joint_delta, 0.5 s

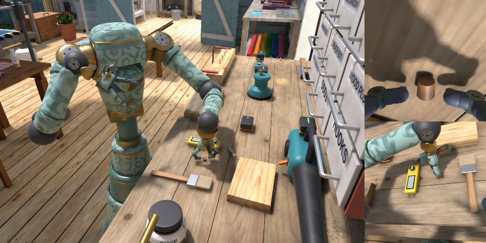R joints 46 33 -15 144 78 -93 123, 307 -46 261, 37 73 -58, 76 -59 -27, 83, tips 0 -50 96, 0 49 97. L joints 53 31 -54 83 59 -106 110, 414 158 5, -16 6 -99, -35 -94 0, 23, tips 0 18 84, 0 -16 84. Torso joints 438. Camera 1027 -237 607, -76 38 -52, 46 89 -2

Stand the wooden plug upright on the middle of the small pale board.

R496501500501498501498500 L599433368309600456464502t500501500i500499500 T501
